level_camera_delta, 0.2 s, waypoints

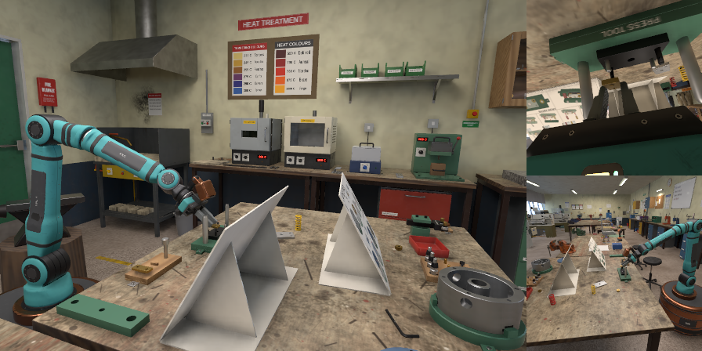R -185 359 1066, 74 61 -27, 34 0 94, 23. Base. Camera 445, 0 17 99, 100 -2 0

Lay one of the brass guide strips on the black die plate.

R500507500500500500477 B500500500
